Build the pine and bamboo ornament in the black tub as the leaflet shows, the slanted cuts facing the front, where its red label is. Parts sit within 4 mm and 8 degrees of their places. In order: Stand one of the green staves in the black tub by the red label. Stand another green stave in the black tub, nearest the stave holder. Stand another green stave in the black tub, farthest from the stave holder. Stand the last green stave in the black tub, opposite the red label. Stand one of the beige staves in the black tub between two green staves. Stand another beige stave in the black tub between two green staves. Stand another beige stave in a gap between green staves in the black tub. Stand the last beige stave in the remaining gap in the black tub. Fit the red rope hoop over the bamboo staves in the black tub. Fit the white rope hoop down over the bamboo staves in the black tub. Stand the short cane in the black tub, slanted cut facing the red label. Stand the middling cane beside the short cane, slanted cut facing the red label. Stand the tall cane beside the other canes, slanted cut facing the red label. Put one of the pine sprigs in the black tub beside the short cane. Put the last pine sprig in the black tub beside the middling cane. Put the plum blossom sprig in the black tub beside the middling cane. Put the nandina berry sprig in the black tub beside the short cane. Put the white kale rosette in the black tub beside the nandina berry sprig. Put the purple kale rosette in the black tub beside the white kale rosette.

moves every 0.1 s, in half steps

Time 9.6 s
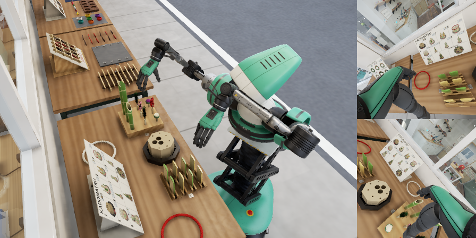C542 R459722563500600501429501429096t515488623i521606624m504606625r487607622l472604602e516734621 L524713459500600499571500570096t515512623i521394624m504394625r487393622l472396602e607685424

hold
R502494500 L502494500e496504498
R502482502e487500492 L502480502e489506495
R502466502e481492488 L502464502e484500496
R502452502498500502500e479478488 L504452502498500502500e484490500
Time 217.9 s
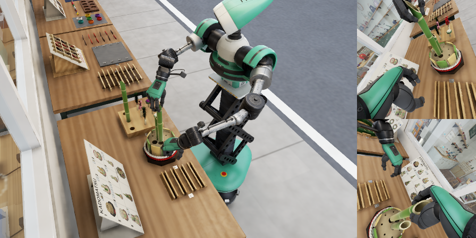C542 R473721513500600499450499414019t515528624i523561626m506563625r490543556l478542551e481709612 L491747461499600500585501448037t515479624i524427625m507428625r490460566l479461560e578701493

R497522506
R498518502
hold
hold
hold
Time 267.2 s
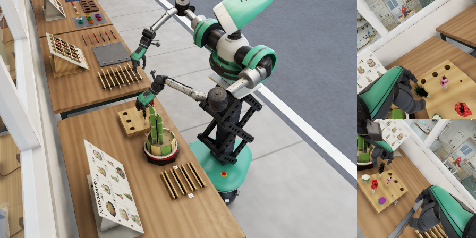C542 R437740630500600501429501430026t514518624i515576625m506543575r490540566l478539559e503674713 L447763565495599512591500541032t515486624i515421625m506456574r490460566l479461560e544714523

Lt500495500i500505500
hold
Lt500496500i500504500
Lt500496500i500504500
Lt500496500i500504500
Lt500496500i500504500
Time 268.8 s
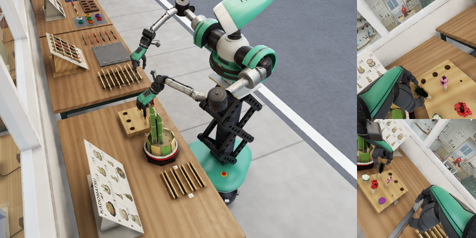C542 R437740630500600501429501430026t514518624i515576625m506543575r490540566l478539559e503674713 L447763565495599512591500541021t515478624i516428625m506456566r490460559l479460553e544714523

L500460500m500500497l500499498e496478496
L500442500t501489498m500499498l500499498e495470493
L500436500i501510498r499499499e494468495
L500448500i501511498
L500462500r499498499
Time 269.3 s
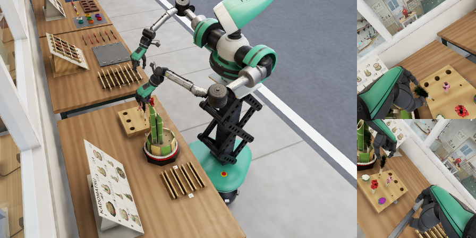C542 R437740630500600501429501430026t514518624i515576625m506543575r490540566l478539559e503674713 L447750565494599512591500541021t515478624i515428625m506455563r490458556l478458551e544708522

Lt501488498
hold
L500500500
hold
L502494500
L504478498
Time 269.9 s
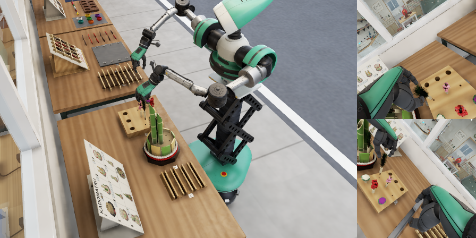C542 R437740630500600501429501430026t514518624i515576625m506543575r490540566l478539559e503674713 L447748565495599512591500541021t515478624i515428625m506455563r490457556l478458551e543707521

L509460491
L530454469500502500500
L554456446500504500500
L572460430500506500500e565488425
L579464424500506498500e573488426
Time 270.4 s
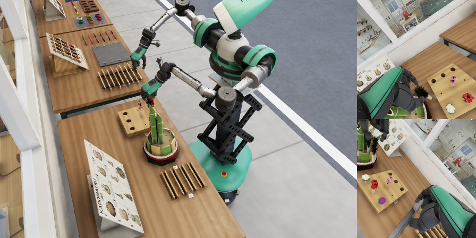C542 R437740630500600501429501430026t514518624i515576625m506543575r490540566l478539559e503674713 L458737554494599512592501538021t515478624i515428625m506455563r490457556l478458551e551704511

L579464424500506498500e578490432
L579466424500506498500e583492439
L577466424500508498500e587490445
L577470422e590490452
L572472416500506498500e591490460
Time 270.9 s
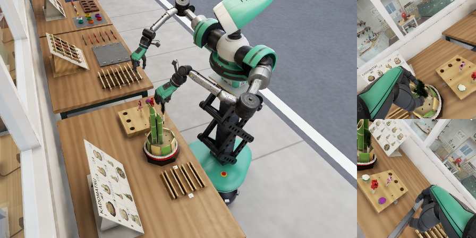C542 R437740630500600501429501430026t514518624i515576625m506543575r490540566l478539559e503674713 L478729534495599512594500534021t515478624i515428625m506455563r490457556l478458551e573702495

L563476409500508498500e588490468
L544486398500508498500
L524500394500506498500
L491514398500506498500
L462526411500506498500
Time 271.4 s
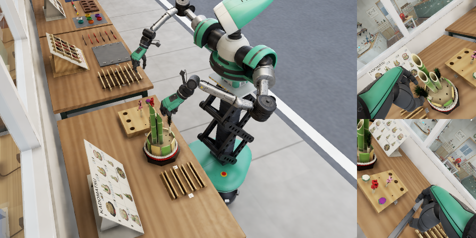C542 R437740630500600501429501430026t514518624i515576625m506543575r490540566l478539559e503674713 L484728509498599513596499528021t515478624i515428625m506455563r490457556l478458551e589701490

L439534439500506500500
L429536466500506500500
L441528485
L462518494
L484506498
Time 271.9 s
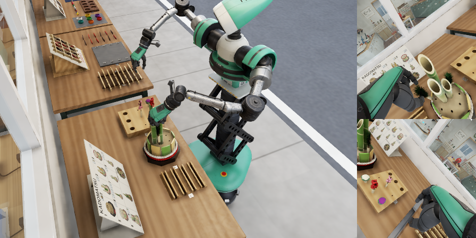C542 R436740630500600501429501430026t514518624i515576625m506543575r490540566l478539559e503674713 L471735501499599513597498524021t515478624i515428625m506455563r489457556l478458551e579704494

L496502500
hold
hold
hold
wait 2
L501508508
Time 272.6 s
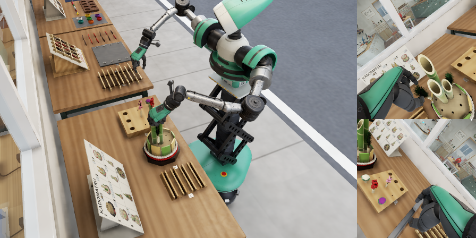C542 R437740630500600501429501430026t514518624i515576625m506543575r490540566l478539559e503674713 L471735502498599513597498525021t515478624i515428625m506455563r490457556l478458551e578704494

L498516516e500500500
L498524518498500500500
L499524512
L499524506
L500518502
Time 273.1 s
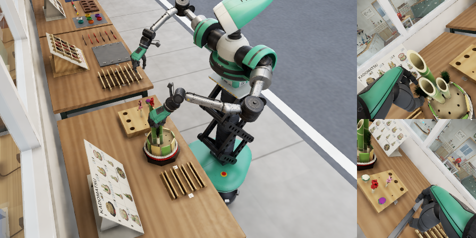C542 R437740630500600501429501430026t514518624i515576625m506543575r490540566l478539559e503674713 L470741505499599512597498525021t515478624i515428625m506455563r489457556l478458551e578706494

L500510500
hold
hold
hold
L500506500
L502514502
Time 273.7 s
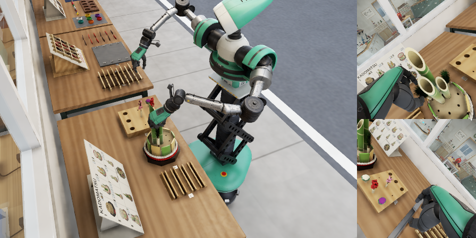C542 R437740630500600501429501430026t514518624i515576625m506543575r490540566l478539559e503674713 L470743505498599512597499525021t515478624i515428625m506455563r489457556l478458551e578706494

L502518502
L500518500
L500520500
L500520500
L500520500
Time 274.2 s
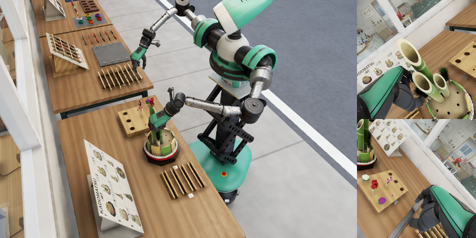C542 R437740630500600501429501430026t514518624i515576625m506543575r490540566l478539559e503674713 L470748505498599512597499525021t515478624i515428625m506455563r490457556l478458551e579708494

L500518498
L502512500
hold
Lt499489498i501512498
L500502500
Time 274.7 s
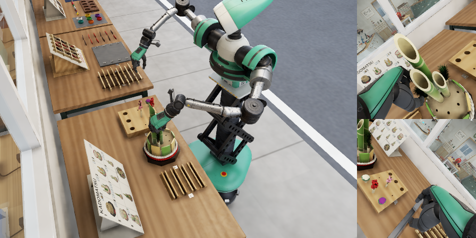C542 R437740630500600501429501430026t514518624i515576625m506543575r490540566l478539559e503674713 L471750505498599512597499525021t515478624i515428625m506455563r489457556l478458551e579709495

Lt500492498i501509498
Lt501497500i501503500
Lt501500500i500499500
Lt500501500i500498500
Lt500502500i500498500
Lt500502500i500498500
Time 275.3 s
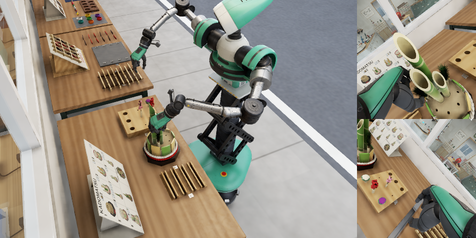C542 R437740630500600501429501430026t514518624i515576625m506543575r490540566l478539559e503674713 L471750505498599512597499525024t515479624i515426626m506455563r490457556l478458551e579710495

Lt500502500m500500501
Lm500501505r500501502l500500503
Lm500502507r500502506l500501504
Lm500501507r500501504l501502506
Lm500500506r501503504l501501503
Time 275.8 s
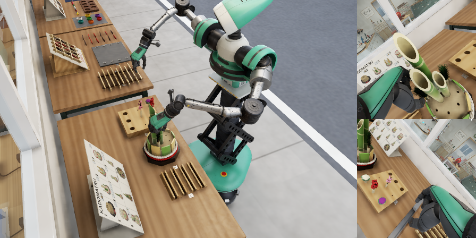C542 R437740630500600501429501430026t514518624i515576625m506543575r490540566l478539559e503674713 L471750505498599512597499525025t515481624i515425626m506457570r490459561l478460555e579710495

Lr501502504l500500502
Ll500500502
L500496500t500501500i500499500r500500502
L500476500r499499502l501501502
L498454500t500501500m500500501
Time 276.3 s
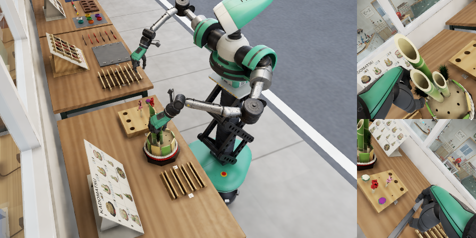C542 R437740630500600501429501430026t514518624i515576625m506543575r490540566l478539559e503674713 L471749505498599512597499525027t515482624i515424626m506457574r490461565l479460559e579709494

L485436494t500501500r500499501
L465434488502498498500
L432450480502496500500e431468524
L404470481502496500500
L394480508502494502500
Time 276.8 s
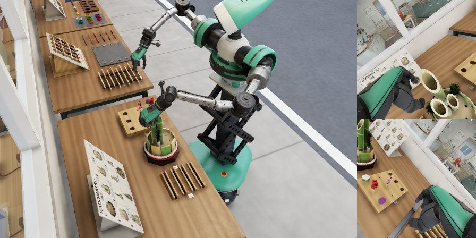C542 R437740630500600501429501430026t514518624i515576625m506543575r490540566l478539559e503674713 L458736501498599514596498526027t515483624i515424626m506457574r490460566l479461559e565702499

L402482545502494502500
L424486580500494502500
L444494600500494502500
L465506611502492504500e468498533
L479518612
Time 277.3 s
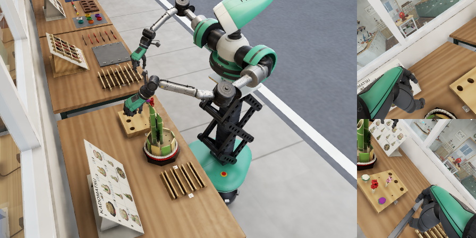C542 R437740630500600501429501430026t514518624i515576625m506543575r490540566l478539559e503674713 L440733521497599515595498532027t515483624i515423626m506457574r490460566l479461559e548699513

L491526614502494502500
L499534615502494500500
L501534615502494502500
L503536613502496502500
L503534613502496500500e478514536
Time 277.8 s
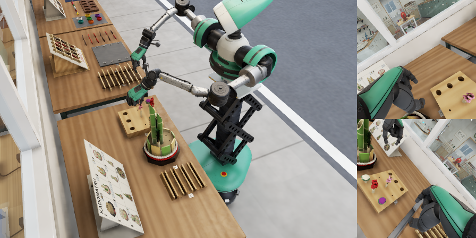C542 R437740630500600501429501430026t514518624i515576625m506543575r490540566l478539559e503674713 L438741547494598516593500536027t515483624i515423626m506457574r490460566l479461559e544704520

L503534613502494500500e475510541
L503534613502494502500e472508547
L502536609502496502500e472498547
L502544587502496500500e477500544
L501550559e486512535
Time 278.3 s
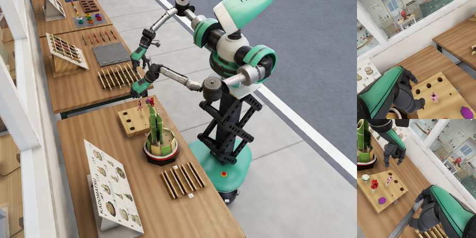C542 R437740630500600501429501430026t514518624i515576625m506543575r490540566l478539559e503674713 L439751577492598517592500540027t515483624i515423626m506457574r490460566l479461559e537705531

L501544530
L501534510
L502518500
hold
hold
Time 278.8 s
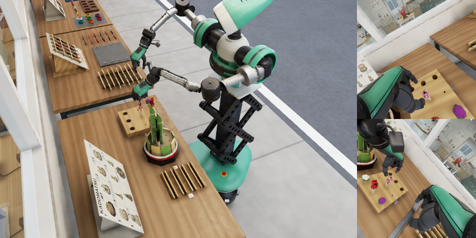C542 R437740630500600501429501430026t514518624i515576625m506543575r490540566l478539559e503674713 L439758581492598518591500541027t515483624i515423626m506457574r490460566l479461559e536708534

hold
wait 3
L500514502
L498528502
L498540502
L498540502
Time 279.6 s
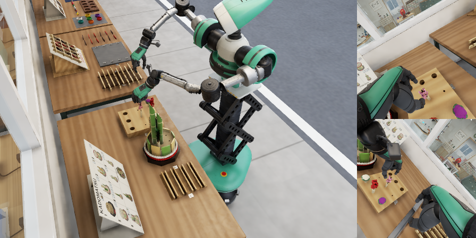C542 R437740630500600501429501430026t514518624i515576625m506543575r490540566l478539559e503674713 L439764582492598518591500541027t515483624i515423626m506457574r490460566l479461559e537710535

L500536502
L502526500
L502512500
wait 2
Lt500497500i500503500
Lt500495500i500505500
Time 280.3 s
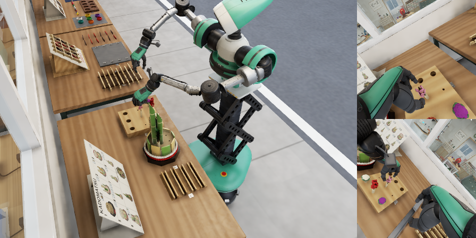C542 R437740630500600501429501430026t514518624i515576625m506543575r490540566l478539559e503674713 L439769582492598518591500541027t515482624i515424626m506457574r490460566l479461559e537713536

Lt500495500i500505500
L500500500t500496500i500505500
Lt500496500i500506500
Lt500496500i500506500
Lt500496500i500506500
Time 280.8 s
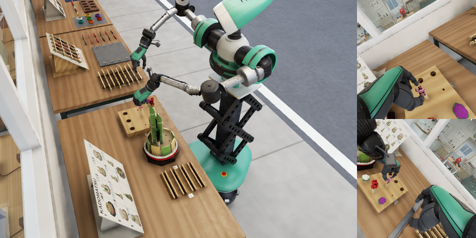C542 R437740630500600501429501430026t514518624i515576625m506543575r490540566l478539559e503674713 L439769582492598518591500541016t515476625i515432626m506457574r490460566l479461559e537713536

Lt500499499i500503499
Lt500494499i500506498m500500499r500500499l500500499
Lt501489497i501510497m500500497r500500497l500500497
Lt501488497i502511497
Lt501488497m500500497r500500497l501500497
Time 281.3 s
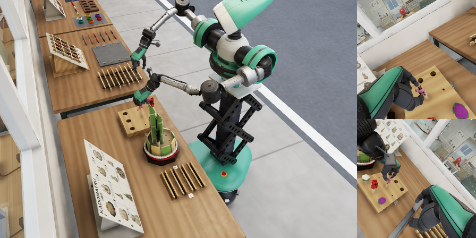C542 R437740630500600501429501430026t514518624i515576625m506543575r490540566l478539559e503674713 L439769582492598518591500541014t515474624i515434625m506457572r490460563l479461557e537713536

Lm500500497r500500497
Li501511497m500500497r500500497l501499498
Lm500500497r500500497l500500498
L500496500
L500480500m500500497r500499497l500500498
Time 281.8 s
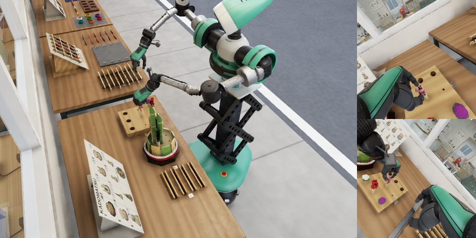C542 R437740630500600501429501430026t514518624i515576625m506543575r490540566l478539559e503674713 L439769582492598518591500541014t515474624i515434625m506457568r491460560l479460554e537713536

L500460500e499478492
L500442500m500500497l500499498e499470488
L502436500r499499499e497468490
L502448500
L500464500m500499499r499499499l500499499
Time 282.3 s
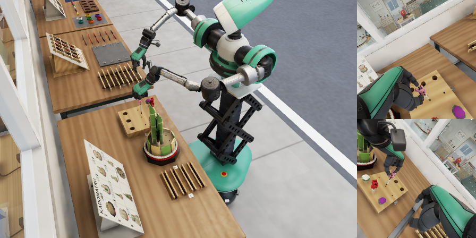C542 R437740630500600501429501430026t514518624i515576625m506543575r490540566l478539559e503674713 L439756582492598518591500541014t515474624i515434625m506457564r490459557l479459551e536707534

L500482500
hold
Lm500499499r500499499
hold
L500496498
L502480496
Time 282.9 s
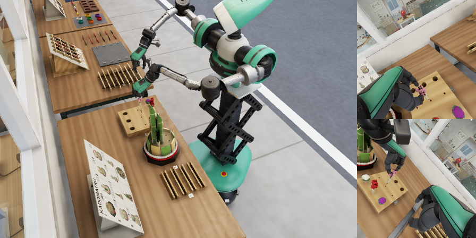C542 R437740630500600501429501430026t514518624i515576625m506543575r490540566l478539559e503674713 L439753582492598518591500541015t515474624i515434625m506455562r490457556l478459551e536706534

L509460489502498500500e504474480
L532456465502490500500e518470452
L555462438500482500500e534480429
L571472422500478500500e547492419
L576472416502478500500e555492420
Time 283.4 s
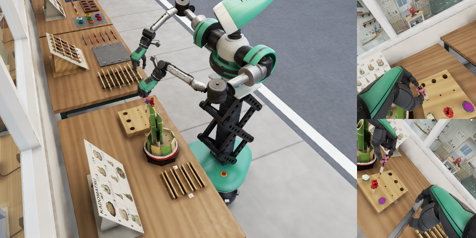C542 R437740630500600501429501430026t514518624i515576625m506543575r490540566l478539559e503674713 L450744569489598517585501552015t515474624i515434625m506455562r490457556l478459551e542701521

L580476415502476498500e561492422
L578476414500476498500e562490431
L578478416500476498500e566492437
L578476416500476498500e569490441
L578476416500476498500e573490446
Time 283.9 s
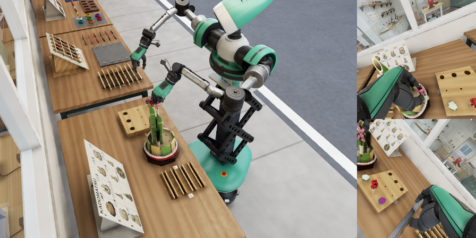C542 R437740630500600501429501430026t514518624i515576625m506543575r490540566l478539559e503674713 L470738547485598516572500569015t515474624i515434625m506455562r490457556l478459551e559699503

L576478414500476496500e574490452
L573480410500476496500e579492457
L565486405500476498500e583494461
L550500399502474498500e572498472
L530514397502472498500e557504480
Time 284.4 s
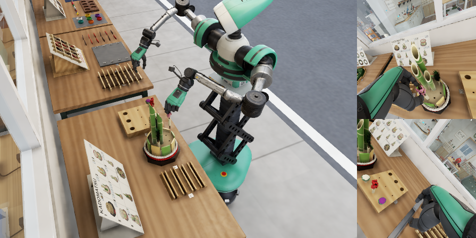C542 R437740630500600501429501430026t514518624i515576625m506543575r490540566l478539559e503674713 L486735523482598513556499583015t515474624i515434625m506455562r490457556l478459551e579697493

L507524402500476498500
L494530415500480500500
L489524440500486500500
L492516463498490500500
L496506483498496500500
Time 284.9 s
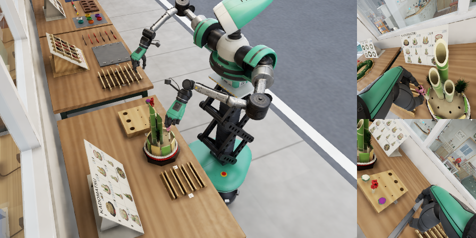C542 R437740630500600501429501430026t514518624i515576625m506543575r490540566l478539559e503674713 L485741507481598511544499590015t515474624i515434625m506455562r490457556l478459551e584699491

hold
Lt500489498
hold
hold
hold
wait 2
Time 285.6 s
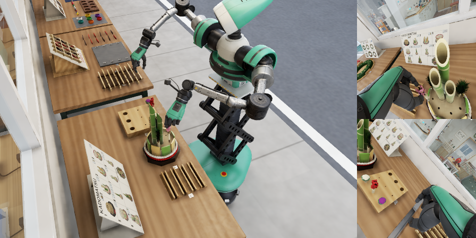C542 R437740630500600501429501430026t514518624i515576625m506543575r490540566l478539559e503674713 L485741506481598511544499590015t515474624i515434625m506455562r490457556l478459551e584700491

L494508501500500502500
L487518505
L487526505502500502500
L491528505
L496524504
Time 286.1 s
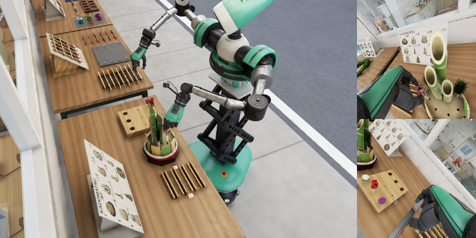C542 R437740630500600501429501430026t514518624i515576625m506543575r490540566l478539559e503674713 L482746507480597511544498590015t515474624i515434625m506455562r490457556l478459551e583702492

L498518502
hold
hold
hold
L500508500
L500516500
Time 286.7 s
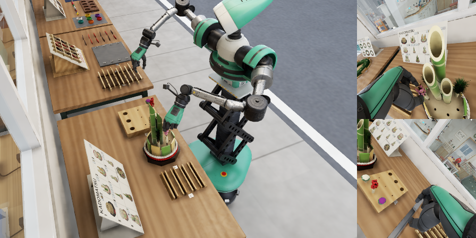C542 R437740630500600501429501430026t514518624i515576625m506543575r490540566l478539559e503674713 L482748507480597511544499590015t515474624i515434625m506455562r490457556l478459551e582703492

L502520500
L502518500e500500500
L500520500
L500522498
L500522500
